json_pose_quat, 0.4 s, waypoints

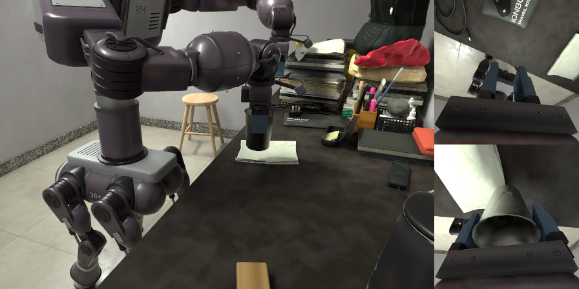R 622 -167 874, 0 1 -100, 29 -96 -1, 79. L 590 191 937, 0 0 -100, 30 -95 0, 28. Camera 823 -959 1172, -34 85 -41, 93 37 0
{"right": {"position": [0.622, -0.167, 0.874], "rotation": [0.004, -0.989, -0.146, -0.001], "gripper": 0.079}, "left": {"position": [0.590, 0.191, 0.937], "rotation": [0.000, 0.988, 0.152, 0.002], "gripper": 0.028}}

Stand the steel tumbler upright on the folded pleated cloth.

{"right": {"position": [0.631, -0.089, 0.847], "rotation": [0.006, -0.989, -0.146, -0.002], "gripper": 0.073}}
